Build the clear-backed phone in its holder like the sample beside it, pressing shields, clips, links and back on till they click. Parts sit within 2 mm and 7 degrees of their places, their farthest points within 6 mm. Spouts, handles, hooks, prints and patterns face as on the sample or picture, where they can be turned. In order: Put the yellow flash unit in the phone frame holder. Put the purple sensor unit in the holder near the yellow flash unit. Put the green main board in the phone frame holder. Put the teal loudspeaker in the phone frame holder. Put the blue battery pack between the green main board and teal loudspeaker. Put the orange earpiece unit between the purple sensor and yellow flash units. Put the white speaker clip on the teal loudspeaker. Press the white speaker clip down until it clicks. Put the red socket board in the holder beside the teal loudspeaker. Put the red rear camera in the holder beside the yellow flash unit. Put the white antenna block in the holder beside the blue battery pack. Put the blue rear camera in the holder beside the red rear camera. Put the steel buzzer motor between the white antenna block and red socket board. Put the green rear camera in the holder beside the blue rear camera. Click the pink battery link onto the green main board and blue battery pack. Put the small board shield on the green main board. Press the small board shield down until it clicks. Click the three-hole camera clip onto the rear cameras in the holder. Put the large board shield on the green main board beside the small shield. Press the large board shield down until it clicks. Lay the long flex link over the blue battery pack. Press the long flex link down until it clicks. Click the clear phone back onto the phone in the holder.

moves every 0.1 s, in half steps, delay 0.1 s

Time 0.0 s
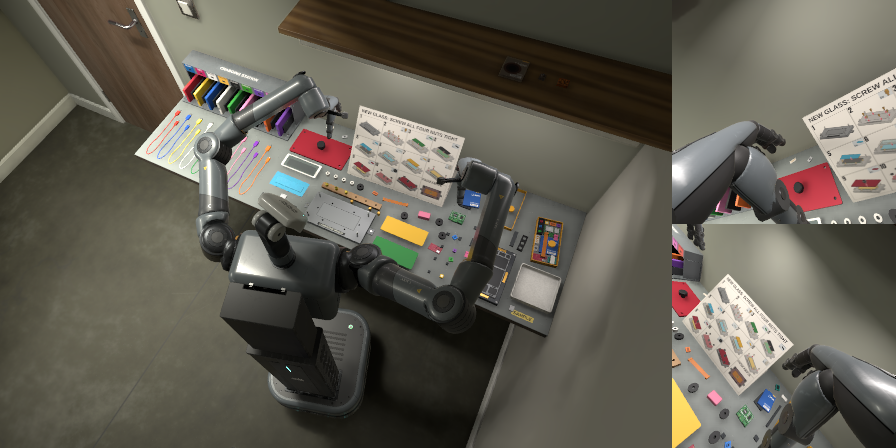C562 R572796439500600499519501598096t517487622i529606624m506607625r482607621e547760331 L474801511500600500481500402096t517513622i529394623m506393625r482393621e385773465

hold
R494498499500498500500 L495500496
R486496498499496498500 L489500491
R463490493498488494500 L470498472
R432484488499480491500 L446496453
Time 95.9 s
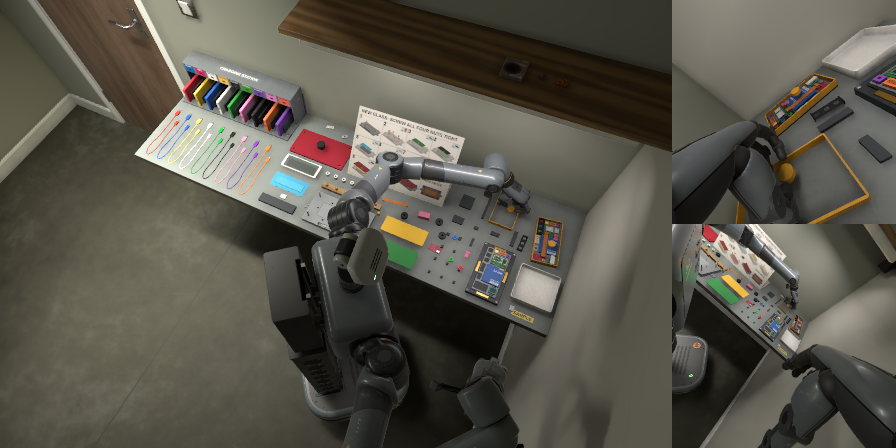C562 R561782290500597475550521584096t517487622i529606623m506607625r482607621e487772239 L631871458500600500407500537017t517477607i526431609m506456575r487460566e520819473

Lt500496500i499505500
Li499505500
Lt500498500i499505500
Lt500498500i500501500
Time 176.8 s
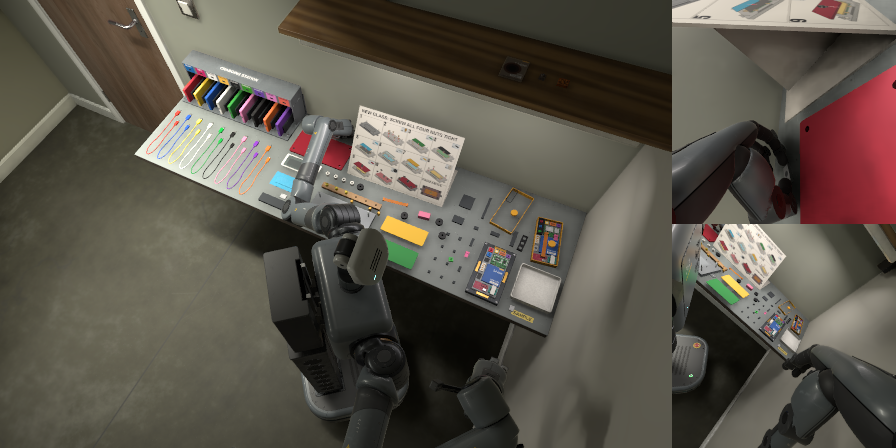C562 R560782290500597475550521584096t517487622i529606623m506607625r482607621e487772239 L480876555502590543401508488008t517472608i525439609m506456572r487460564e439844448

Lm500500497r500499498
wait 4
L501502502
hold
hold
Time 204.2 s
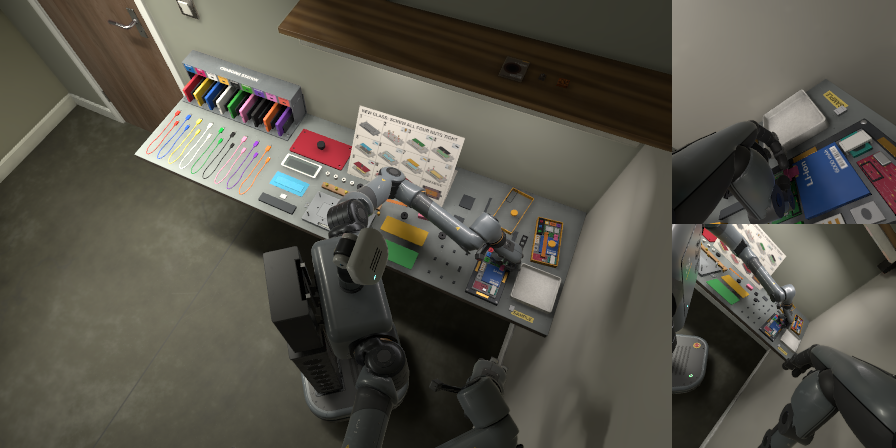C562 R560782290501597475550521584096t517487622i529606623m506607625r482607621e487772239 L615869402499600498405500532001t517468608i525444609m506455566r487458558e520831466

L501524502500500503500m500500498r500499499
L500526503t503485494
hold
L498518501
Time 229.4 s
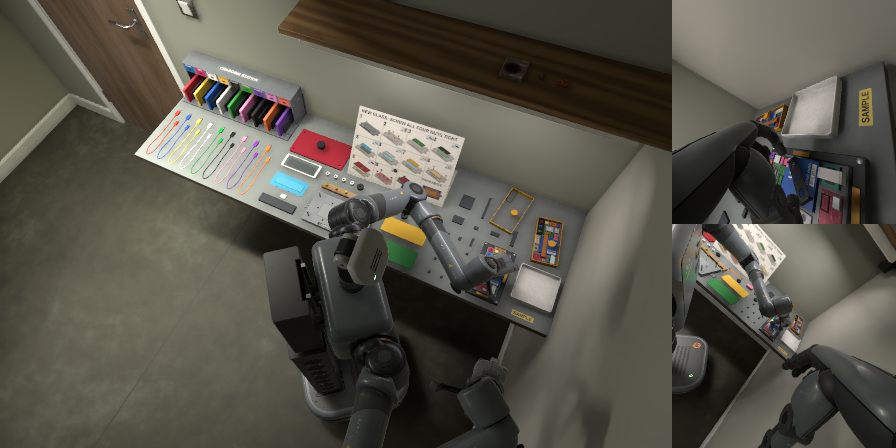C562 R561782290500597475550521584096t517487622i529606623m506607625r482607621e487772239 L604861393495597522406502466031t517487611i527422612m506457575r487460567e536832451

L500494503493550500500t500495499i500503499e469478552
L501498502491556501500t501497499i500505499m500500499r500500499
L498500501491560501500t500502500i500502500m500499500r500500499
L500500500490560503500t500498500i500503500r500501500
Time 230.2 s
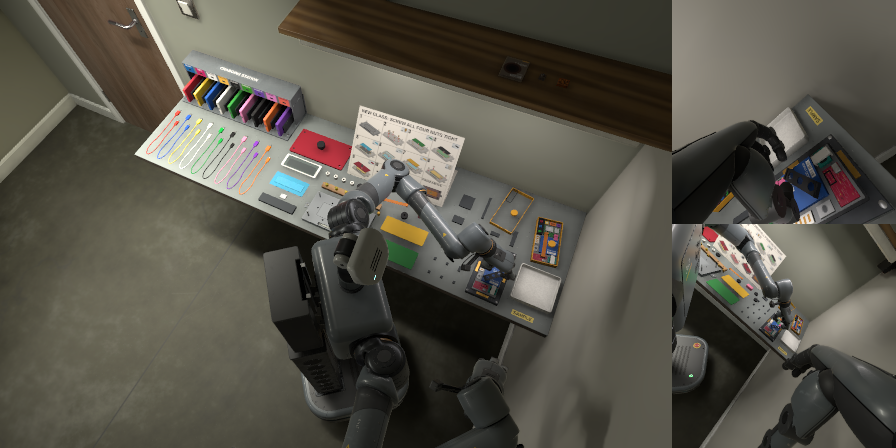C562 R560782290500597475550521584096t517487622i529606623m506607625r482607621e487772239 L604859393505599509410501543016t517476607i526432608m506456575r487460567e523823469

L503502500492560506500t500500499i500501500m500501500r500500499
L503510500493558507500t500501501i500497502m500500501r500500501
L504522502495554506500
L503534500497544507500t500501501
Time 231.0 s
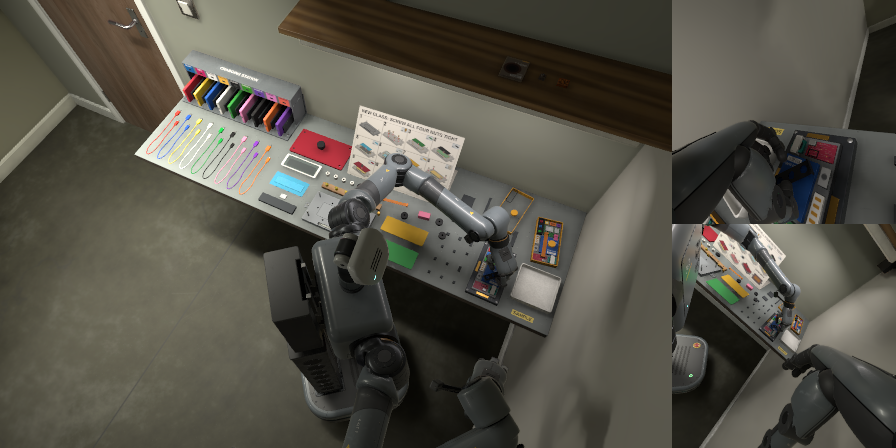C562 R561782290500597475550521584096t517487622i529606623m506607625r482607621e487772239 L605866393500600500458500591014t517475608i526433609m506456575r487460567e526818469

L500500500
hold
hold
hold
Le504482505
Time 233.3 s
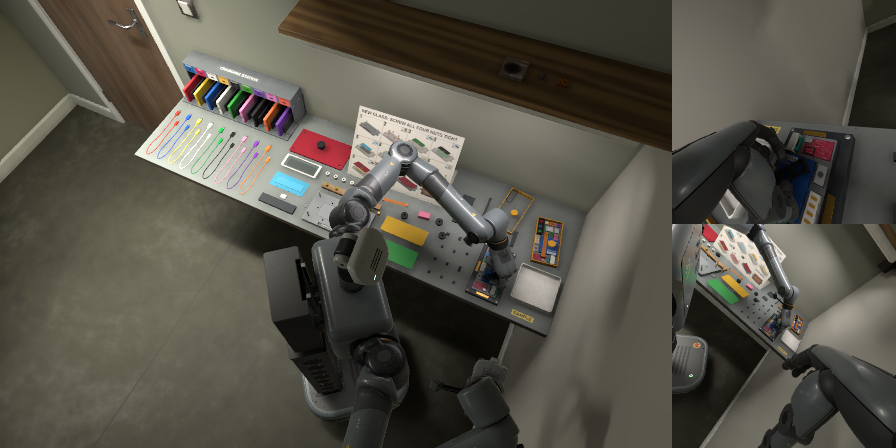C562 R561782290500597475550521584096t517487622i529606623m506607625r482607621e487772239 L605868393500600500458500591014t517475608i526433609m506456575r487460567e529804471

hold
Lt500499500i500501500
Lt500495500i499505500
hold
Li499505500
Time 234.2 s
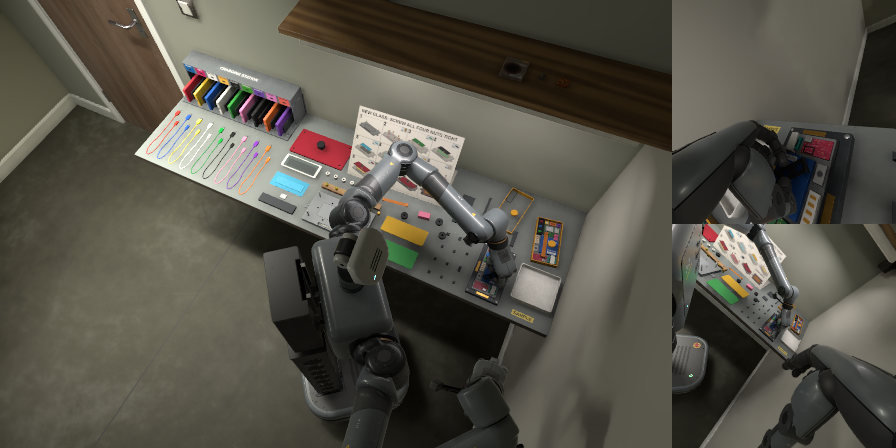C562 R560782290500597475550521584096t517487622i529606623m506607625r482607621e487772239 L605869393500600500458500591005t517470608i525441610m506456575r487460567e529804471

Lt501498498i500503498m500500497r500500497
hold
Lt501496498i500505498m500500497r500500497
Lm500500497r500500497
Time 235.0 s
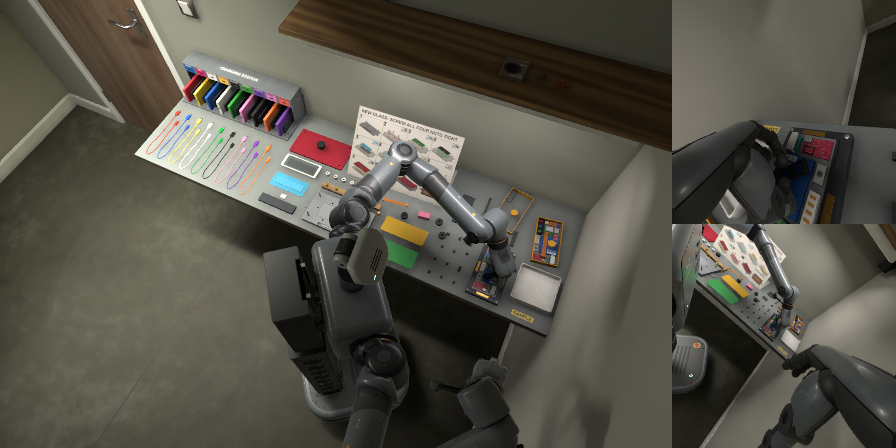C562 R560782290500597475550521584096t517487622i529606623m506607625r482607621e487772239 L605869393500600500458500591005t517470608i525442609m506456569r487460560e529804471

L500474503500498500500t501495498m500500497r500499498
L499476506500494500500
L499482513500484500500
L501492522500476500500
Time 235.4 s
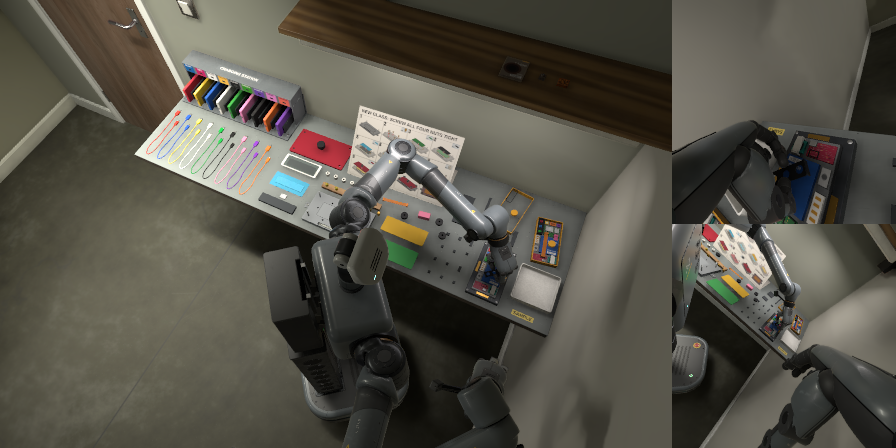C562 R561782290500597475550521584096t517487622i529606623m506607625r482607621e487772239 L605864394500600500455500589005t517471608i525442609m506456565r487459558e528802472

L498500528500470500500e477484516
L500502530500466500500e475490516
L501498532499464498500e470498517
L499500533500462500500e472498516
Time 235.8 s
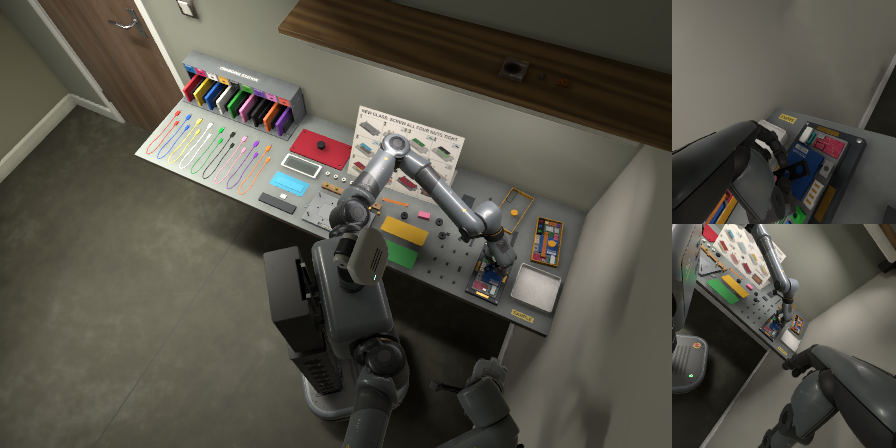C562 R561782290500597475550521584096t517487622i529606623m506607625r482607621e487772239 L605863400500600500435500576005t517471608i525442609m506456565r487459558e523800475

L499502533500462500500
L501500532500464500500
L501500532500464500500
L501500532500464500500
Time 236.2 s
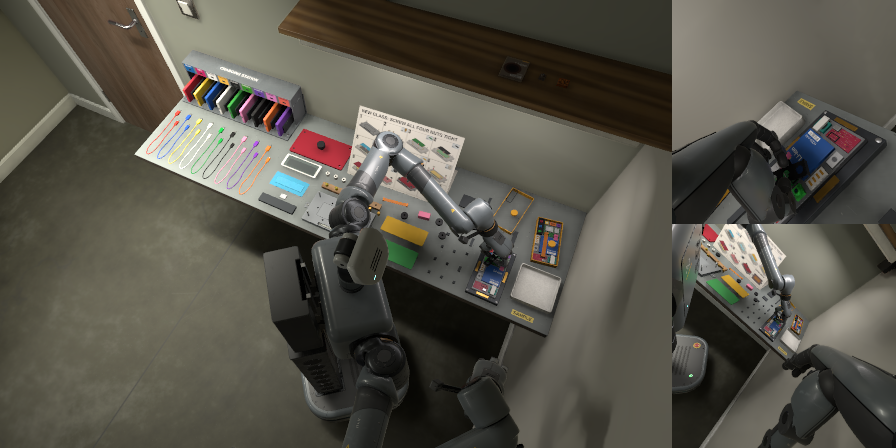C562 R561782290500597475550521584096t517487622i529606623m506607625r482607621e487772239 L605863407500600500417500556005t517471608i525442609m506456565r487459558e518800478

L498508531500466500500
L499516526500470500500
L500518520500478500500
L500516510500486500500
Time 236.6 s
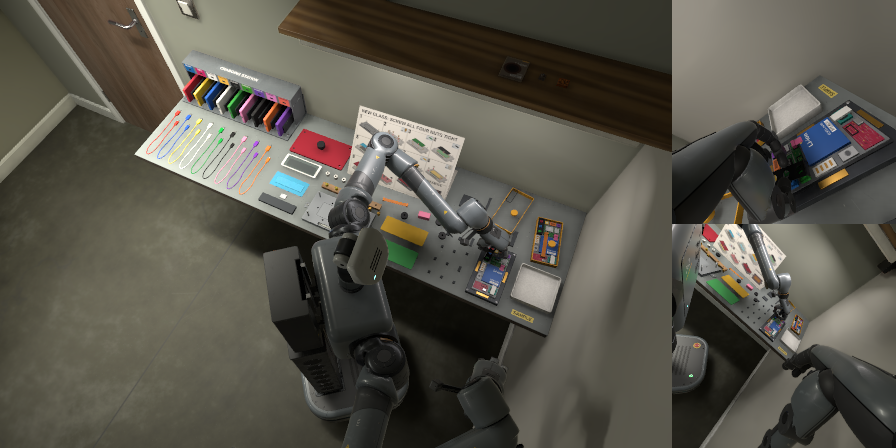C562 R560782290500597475550521584096t517487622i529606623m506607625r482607621e487772239 L605865413500600500406500534005t517471608i525442609m506456565r487459558e514802480

L501512504
hold
hold
hold
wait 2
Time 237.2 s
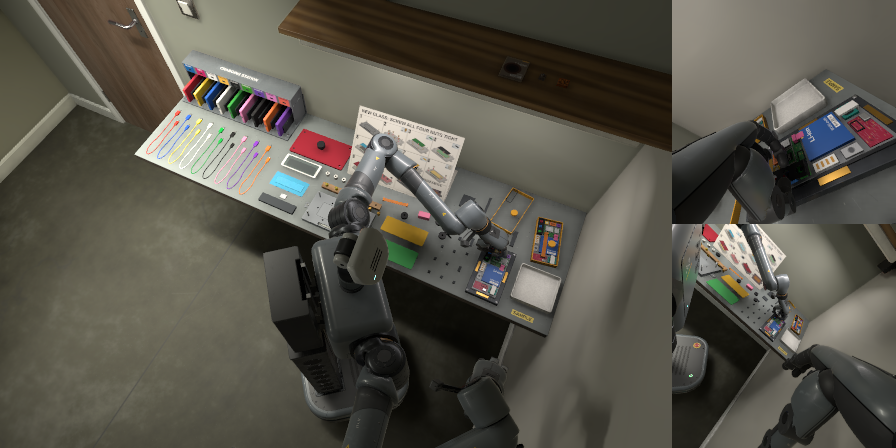C562 R560782290500597475550521584096t517487622i529606623m506607625r482607621e487772239 L605867414500600500405500531005t517471608i525442609m506456565r487459558e513804480

L499498498
hold
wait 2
L501500502500494503500
L503500500498490504500
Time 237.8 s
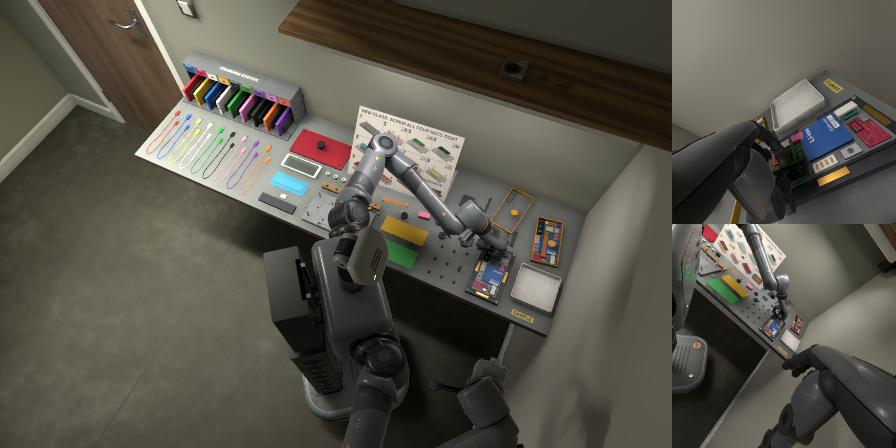C562 R560782290500597475550521584096t517487622i529606623m506607625r482607621e487772239 L605867414500600500405500531005t517471608i525442609m506456565r487459558e513804480

L503500500498490504500
L501502502498490504500
L500508500
L500512500
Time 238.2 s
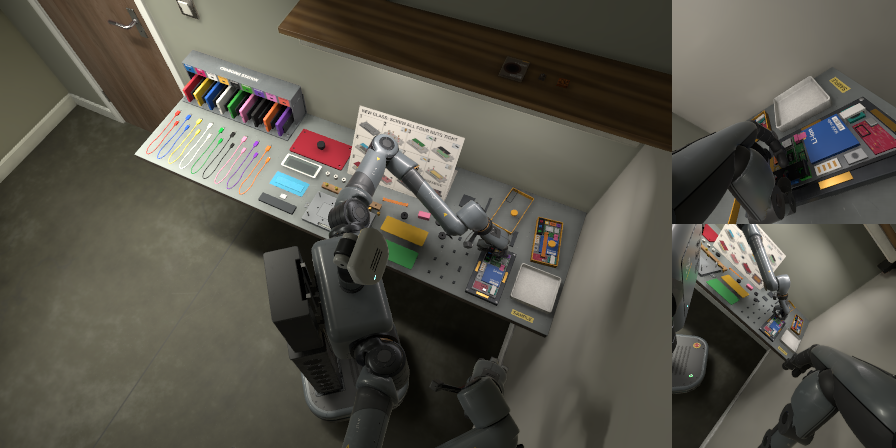C562 R561782290500597475550521584096t517487622i529606623m506607625r482607621e487772239 L605867414497600498403497523005t517471608i525442609m506456565r487459558e514805479

L500512500
L500508500
L500504500500498500500
L500502500
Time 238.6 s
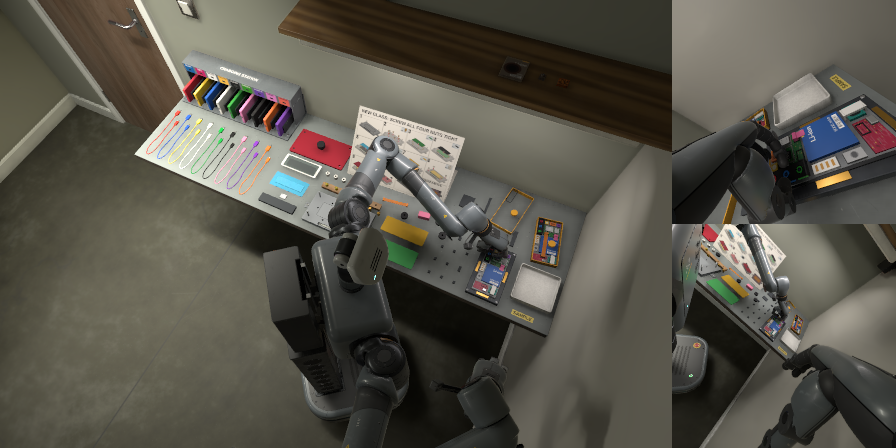C562 R560782290500597475550521584096t517487622i529606623m506607625r482607621e487772239 L605870414497600498403497523005t517471608i525442609m506456565r487459558e514806479

hold
hold
L500502500500498500500t502495498i500503499r500499500
L500504500500494500500m500500502r500500502
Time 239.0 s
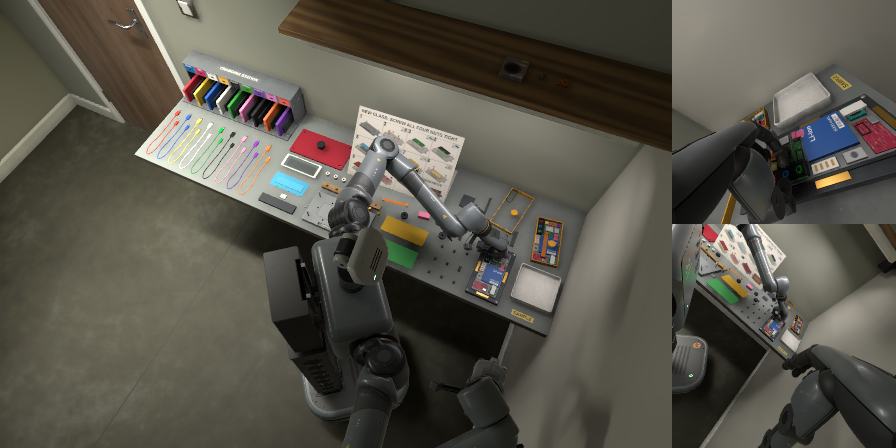C562 R560782290500597475550521584096t517487622i529606623m506607625r482607621e487772239 L605870414497600498402497522005t517471608i525442609m506456565r487459558e514806479

L500508500500492500500m500500503r500500503
L500514500501494502500m500500504r500501503
L500520500r500500502
L501524502e502504499
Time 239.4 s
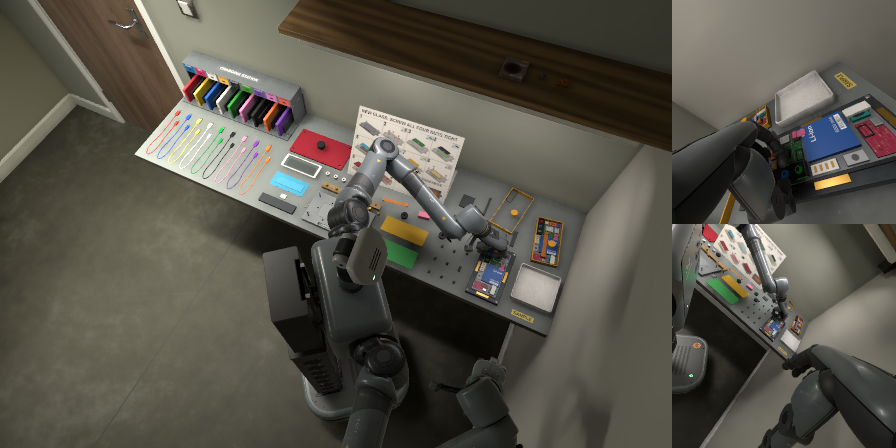C562 R560782290501597475550521584096t517487622i529606623m506607625r482607621e487772239 L605870414497600498402497517005t517471607i525442609m506456569r487459561e515807479

L501526502
hold
L500518500
L500512500
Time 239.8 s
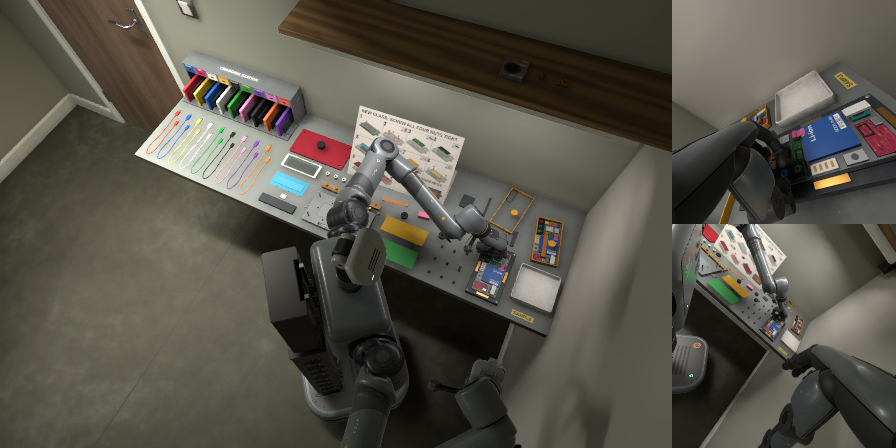C562 R560782290501597475550521584096t517487622i529606623m506607625r482607621e487772239 L605870414497600498402498518005t517470607i525442608m506456569r487459562e515807478

R506500501 L502504499
L500498500
hold
hold
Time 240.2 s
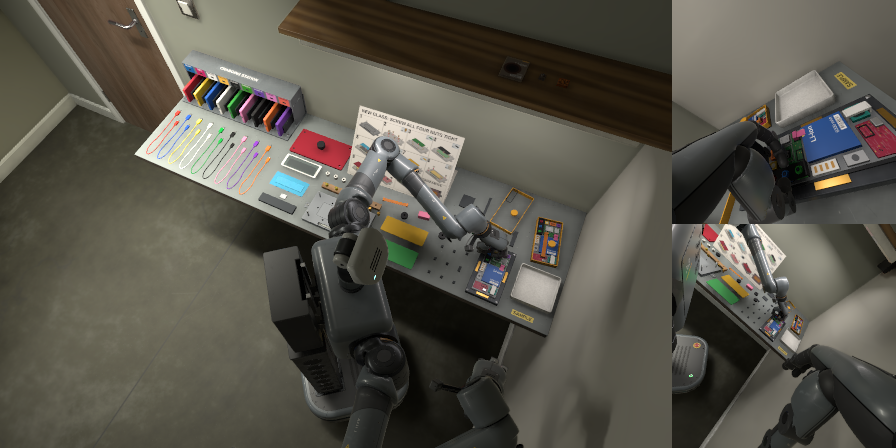C562 R560782290500597475550521584096t517487622i529606623m506607625r482607621e487772239 L605870414496600498402497517005t517471608i525442609m506456569r487459562e515807479

L500500500
hold
Lt501497499m500500501r500500501
Lt500499500i500501500r500500501
Lt500501500i500499500m500500499r500500499
Lt500502500i500498500m500500499r500500499
Lt500503500i500497500
Lt500503500i500497500
Li500495500m500500502r500500502
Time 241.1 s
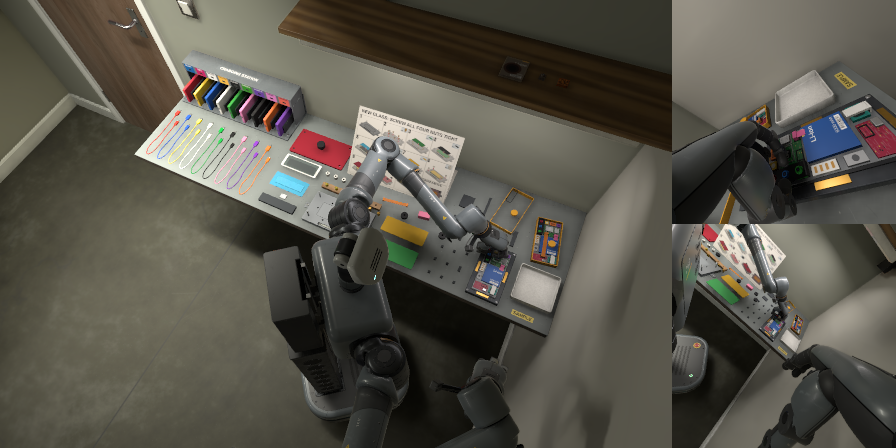C562 R560782290500597475550521584096t517487622i529606623m506607625r482607621e487772239 L605870414496600498402497518008t516473608i525440609m506456569r487459561e515807479

Lt501500500m500500503r500501503
Lt501499500m500500504r500501504
Lm500500503
Lt500499500i500499500m500500502r500500502
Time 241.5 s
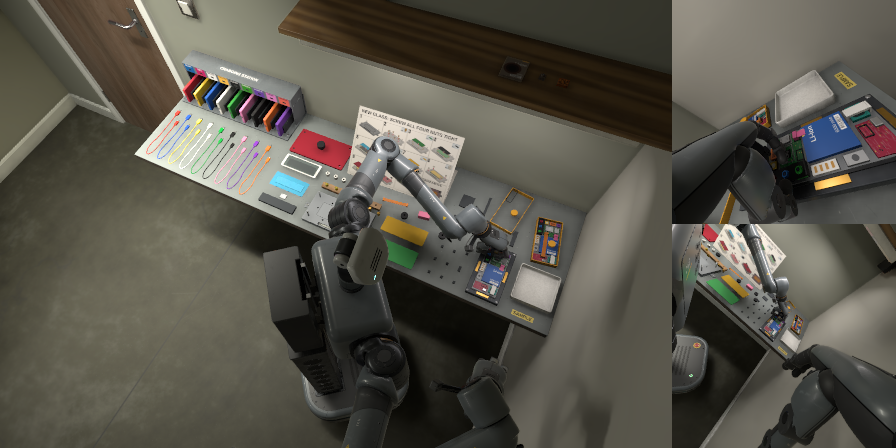C562 R560782290500597475550521584096t517487622i529606623m506607625r482607621e487772239 L605870414496600498402497517010t517473608i526436609m506456573r487460565e515807479

Lm500500502
Lm500500501
hold
Le493518500
Le490536497
L500500500e486546495
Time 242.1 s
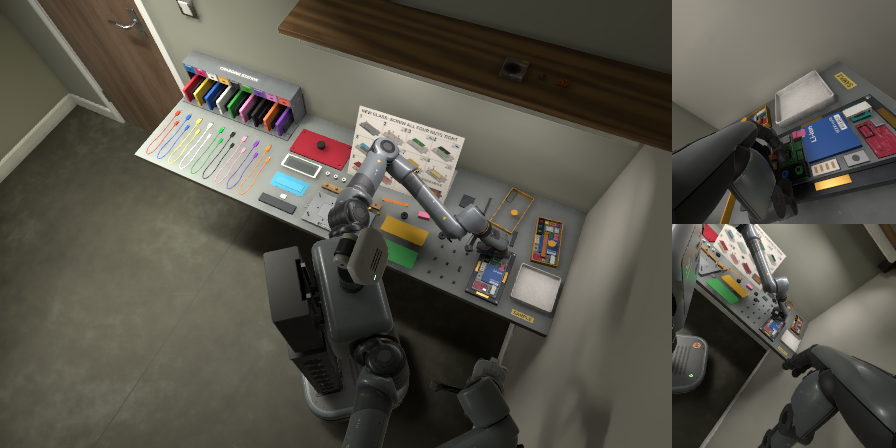C562 R560782290500597475550521584096t517487622i529606623m506607625r482607621e487772239 L605870414496600498402497517010t517472608i526435609m506456575r487460566e515808479

Le489546491
L497492502499500498500t500505500i500495500e486530495
L492476506497500500500e486502505
L477460516492500499500
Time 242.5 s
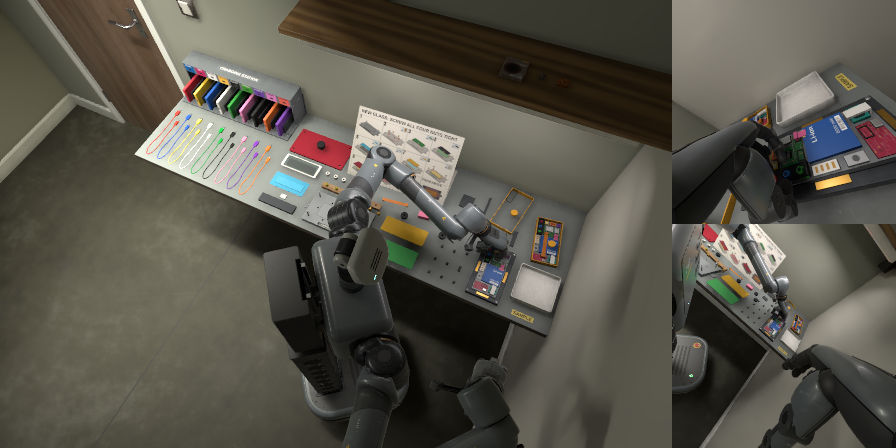C562 R561782290500597475550521584096t517487622i529606623m506607625r482607621e487772239 L605869414497600498402497518014t517475608i526433609m506456575r487460566e512816477

L455450530482500496500
L434454545474498492500
L418468554469498491500
L411480557466500490500
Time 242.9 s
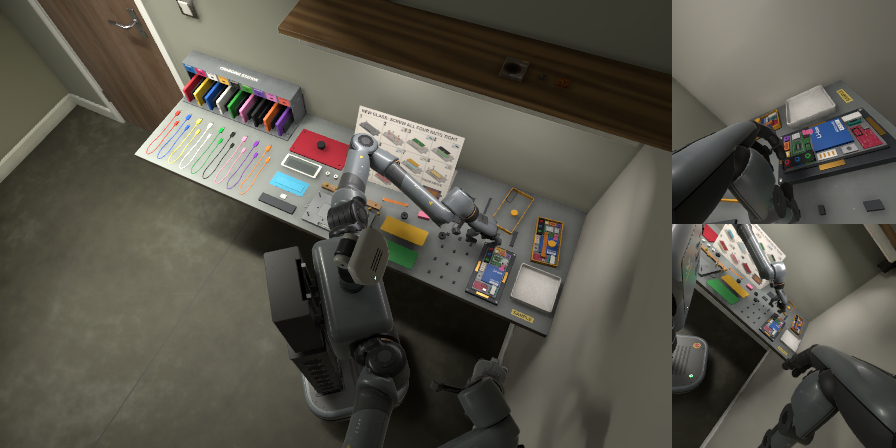C562 R561782290500597475550521584096t517487622i529606623m506607625r482607621e487772239 L594859421502599483401504516017t517477608i526430609m506456575r487460566e498807483

L409484556466500490500
L412486552469502491500
L412486552470500492500
L410488553471500494500
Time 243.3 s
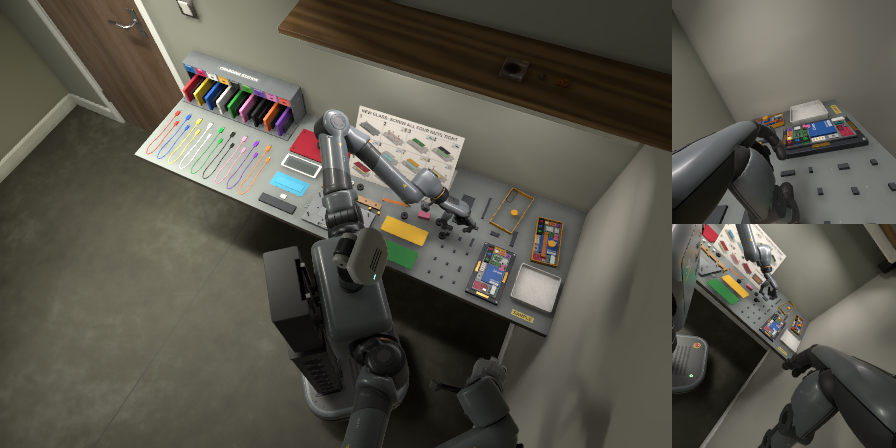C562 R560782290500597475550521584096t517487622i529606623m506607625r482607621e487772239 L575855432509592461402516515017t517477608i526430609m506456575r487460566e476774481

L409488551473500493500
L404490552474500494500
L406490554475500493500
L407492553479500495500
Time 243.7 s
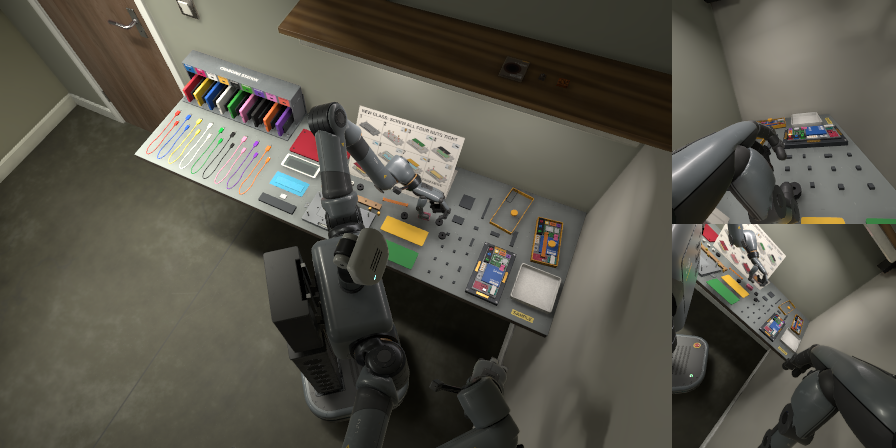C562 R560782290500597475550521584096t517487622i529606623m506607625r482607621e487772239 L556852443514582444403524510017t517477608i526430609m506456575r487460566e475750468

L406494551482502496500
L406496548485502496500
L402496546488502497500
L401498544490502497500
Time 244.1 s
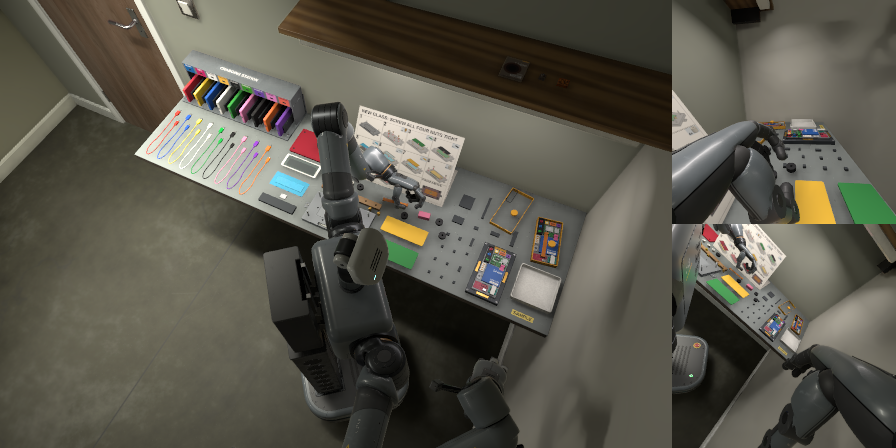C562 R560782290500597475550521584096t517487622i529606623m506607625r482607621e487772239 L536850452517574435405529507017t517477608i526430609m506456575r487460566e477745463

L403500543
L403502540497502500500
L401502540498502501500
L399504538502502503500
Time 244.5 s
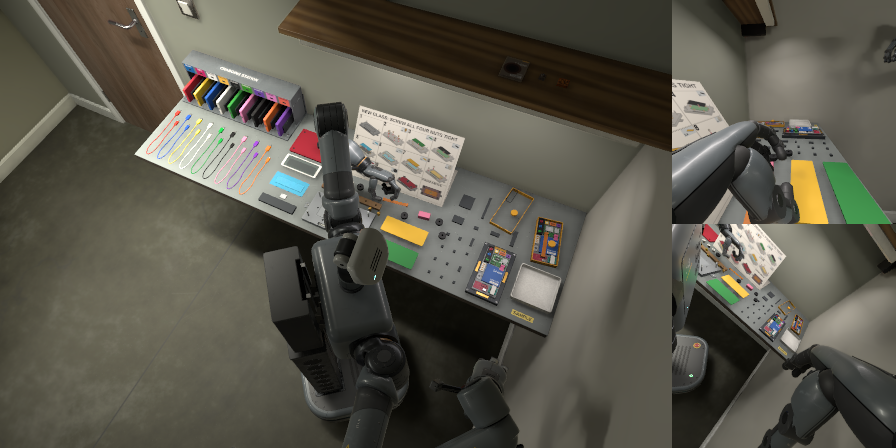C562 R560782290500597475550521584096t517487622i529606623m506607625r482607621e487772239 L516850461518572433405531507018t517477608i526430609m506456575r487460566e478745464

L400504536507502503500
L397506532510504503500
L398508530512504503500
L400508528515504504500
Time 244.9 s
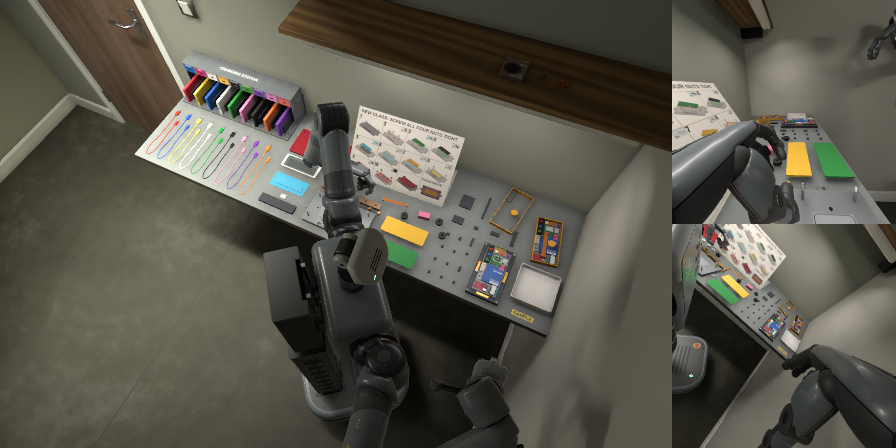C562 R560782290500597475550521584096t517487622i529606623m506607625r482607621e487772239 L494851468516576437405529510018t517477608i526430609m506456575r487460566e478747465

L398510527519502506500
L397510525522502506500
L398512522524504505500
L398514522526504506500
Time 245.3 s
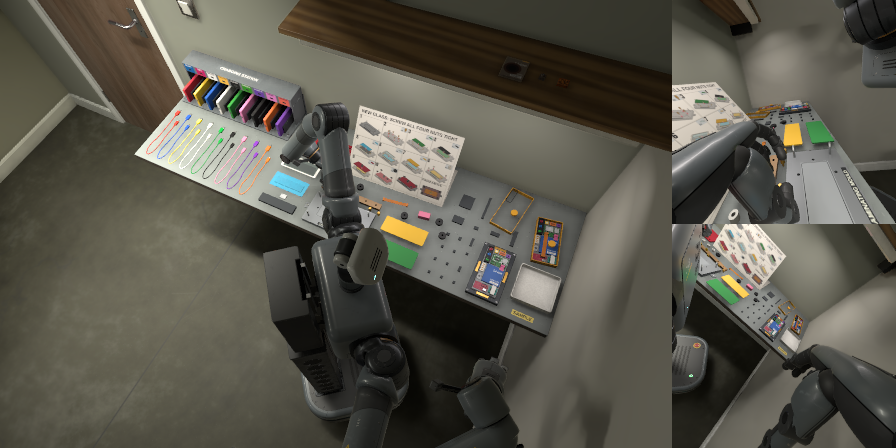C562 R560782290500597475550521584096t517487622i529606623m506607625r482607621e487772239 L472853474512585449404523516018t517477608i526430609m506456575r487460566e477749467

L399514521527504507500
L398514520530504508500
L397516518532504507500e491528519
L394520518533504508500
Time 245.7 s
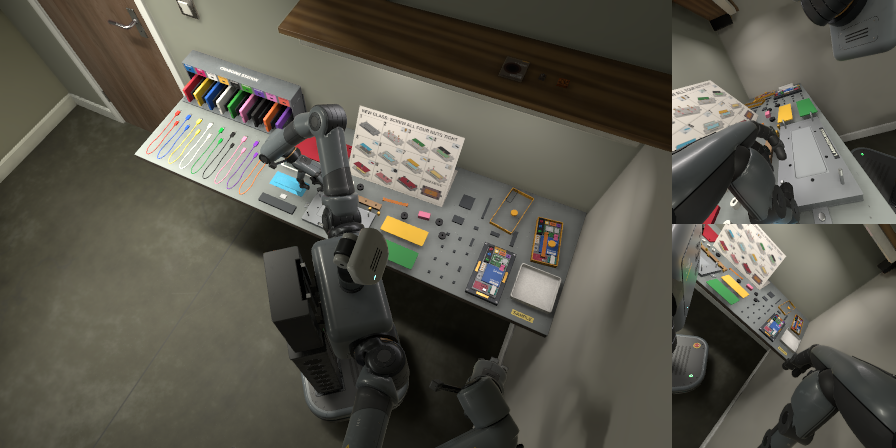C562 R560782290500597475550521584096t517487622i529606623m506607625r482607621e487772239 L449857479507594468404515522018t517477608i526430609m506456575r487460566e474754470

L394528518535502507500
L403542516535502507500
L412558512530504508500
L433556509524502505500
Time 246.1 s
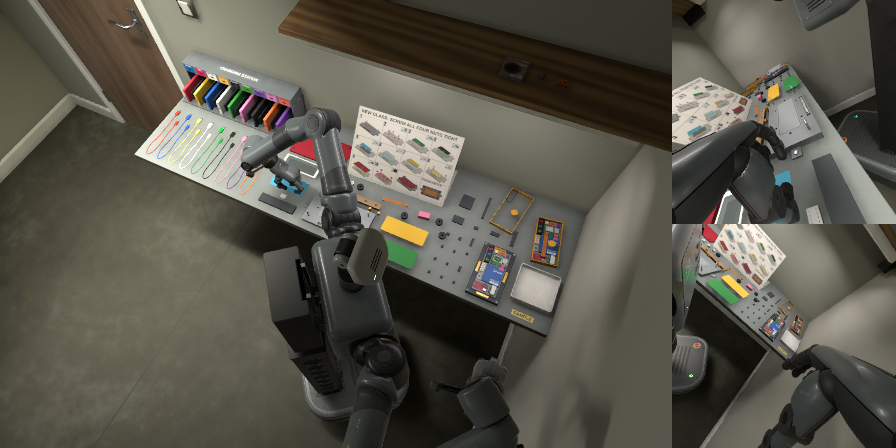C562 R560782290500597475550521584096t517487622i529606623m506607625r482607621e487772239 L427864483502600491404504527018t517477608i526430609m506456575r487460566e470763475

L462540505514500502500
L485520503507500503500
hold
L502502499
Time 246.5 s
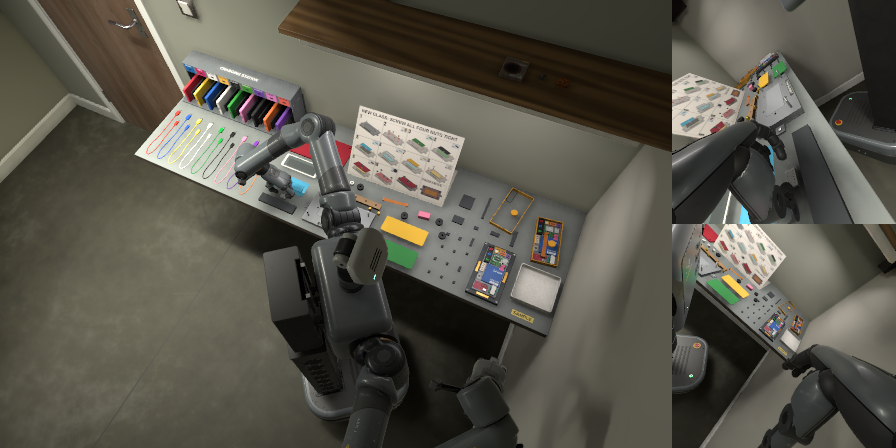C562 R560782290500597475550521584096t517487622i529606623m506607625r482607621e487772239 L419872485500600500404500528018t517477608i526430609m506456575r487460566e465772478

hold
hold
hold
hold
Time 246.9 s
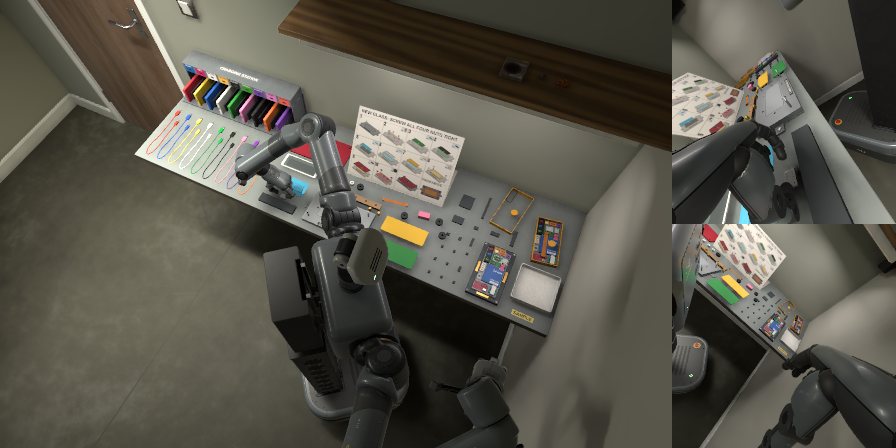C562 R560782290500597475550521584096t517487622i529606623m506607625r482607621e487772239 L419872485500600500404500528018t517477608i526430609m506456575r487460566e465772478

L501500502
hold
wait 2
L500506500
L500510500
